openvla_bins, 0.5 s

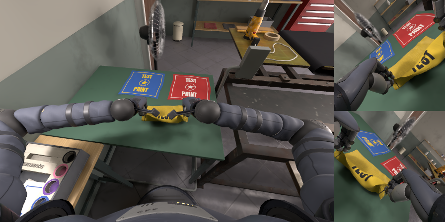R 90 14 588, 0 51 86, -14 -85 50, 0, tips 21 47 120, 17 59 126, 6 42 123, -13 47 122, -27 49 109. L -114 8 616, 0 51 86, -13 85 -50, 0, tips 15 -38 122, 22 -51 126, 3 -46 125, -13 -47 121, -28 -49 110. Base. Head 0 52. Camera 558, 0 -62 -79

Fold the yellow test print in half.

128 165 130 119 129 128 0 128 128 128 128 128 128 128 128 128 128 128 128 128 128 128 128 157 128 118 128 128 0 128 128 128 128 128 128 128 128 128 128 128 128 128 128 128 128 128 128 128 128
